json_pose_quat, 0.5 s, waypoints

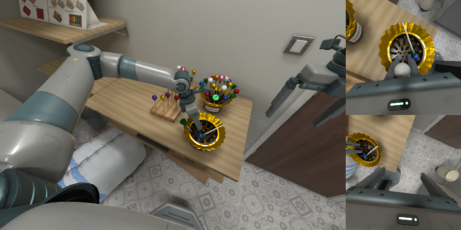R 504 -282 326, 0 0 -100, 0 -100 0, 128. L 550 6 120, -1 -40 -92, -92 -35 17, 29. Base. Camera 132 21 644, 64 19 -75, 28 -96 0
{"right": {"position": [0.504, -0.282, 0.326], "rotation": [0.000, 1.000, 0.000, -0.001], "gripper": 0.128}, "left": {"position": [0.550, 0.006, 0.120], "rotation": [0.173, 0.816, -0.541, 0.109], "gripper": 0.029}, "base": [0.000, 0.000, 0.000]}

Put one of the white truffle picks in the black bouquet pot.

{"right": {"rotation": [0.001, 1.000, 0.000, -0.001]}, "left": {"position": [0.550, 0.007, 0.118], "rotation": [0.173, 0.816, -0.541, 0.110], "gripper": 0.040}}
